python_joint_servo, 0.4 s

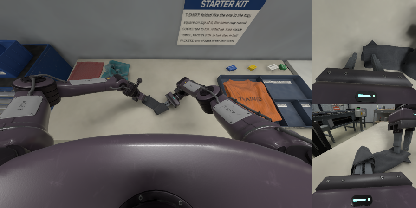R joints 57 2 -125 17 -58 91 166, 430 -43 32, -52 80 -32, 83 55 3, 5. L joints 68 36 -106 86 -37 -15 -80, 520 100 20, 25 -27 -93, -54 -83 10, 44. Torso joints 843. Base. Head 0 63. Camera 120 1 713, 45 0 -89, 0 -100 0
right.servo_j([1.002, 0.039, -2.190, 0.291, -1.009, 1.584, 2.893])
right.gripper.move(0.005)
left.servo_j([1.193, 0.628, -1.843, 1.494, -0.652, -0.254, -1.397])
left.gripper.move(0.044)
torso.move(0.843)
base.move(0.000, 0.000, 0.000)
head.move(-0.001, 1.100)

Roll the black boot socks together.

right.servo_j([1.002, 0.039, -2.190, 0.291, -1.009, 1.584, 2.895])
right.gripper.move(0.000)
left.servo_j([1.190, 0.622, -1.843, 1.493, -0.651, -0.258, -1.394])
left.gripper.move(0.036)
head.move(0.001, 1.099)
